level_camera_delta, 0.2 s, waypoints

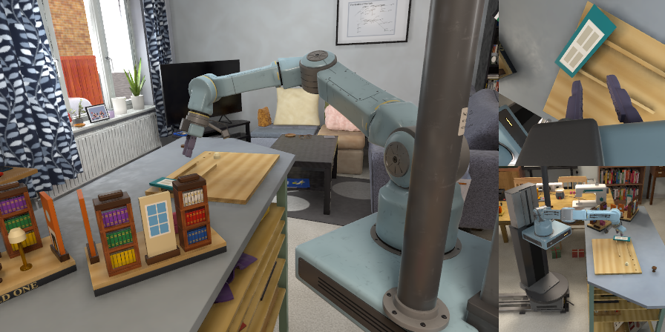R -193 276 971, -32 92 -25, -38 12 92, 34. Camera 393, -1 32 95, 100 4 0

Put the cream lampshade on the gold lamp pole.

R512506555505517498500
